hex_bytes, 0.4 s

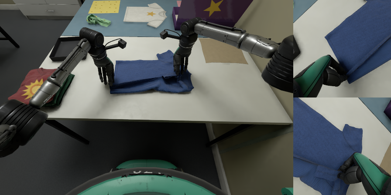R 155 472 453, 0 82 -58, 1 58 82, 0, tips 14 38 125, 21 51 126, 5 50 125, -13 47 121, -27 48 109. L -174 474 389, 5 82 -57, 7 -57 -82, 0, tips 16 -38 125, 22 -50 126, 8 -48 126, -13 -47 122, -27 -49 110. Base. Head 0 51. Camera 1295, 0 84 54, 100 0 0

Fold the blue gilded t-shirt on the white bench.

7FA80C830831800800FFF8008008008008008008008008008008008008008008007F98058377CA7FE7FDFFF800800800800800800800800800800800800800800800800800800800800
